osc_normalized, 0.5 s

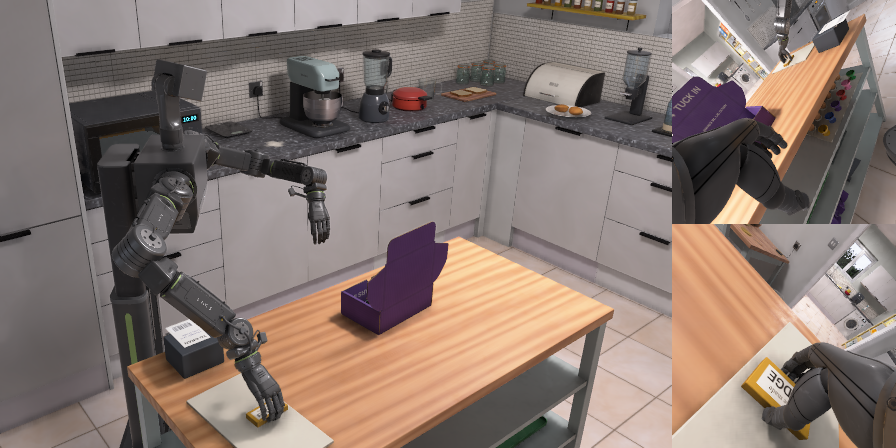R 338 -629 20, 0 0 -100, 69 -72 0, 41, tips 13 13 105, 18 67 106, 3 66 106, -11 65 102, -23 62 92. L 472 102 119, 0 -6 -100, -13 99 -5, 60, tips 13 -3 105, 18 -75 105, 4 -75 105, -11 -76 102, -23 -75 91. Base. Camera 407 -1912 1107, 6 90 -42, 100 -6 1

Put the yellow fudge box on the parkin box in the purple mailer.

[0.066, 0.104, 0.480, 0.000, 0.005, 0.184, 0.35, 0.000, 0.000, 0.000, 0.000, 0.000, 0.000, 0.000, 0.000, 0.000, 0.000, 0.000, 0.000, 0.000, 0.000, 0.000, 0.000, 0.000, 0.000, 0.000, 0.000, 0.000, -0.48, 0.000, 0.000, 0.000, 0.000, 0.000, 0.000, 0.000, 0.000, 0.000, 0.000, 0.000, 0.000, 0.000, 0.000, 0.000, 0.000, 0.000, 0.000]
